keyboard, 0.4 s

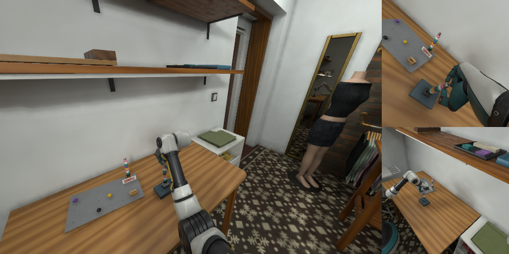R -122 465 547, 0 100 0, -74 0 67, 9, tips 18 30 107, 18 65 108, 6 44 74, -10 40 66, -22 39 60. Base. Camera 628, 1 40 92, 100 -3 0

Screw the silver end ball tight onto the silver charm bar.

> d1 x7 thumb 0 5 0 index 1 -4 0
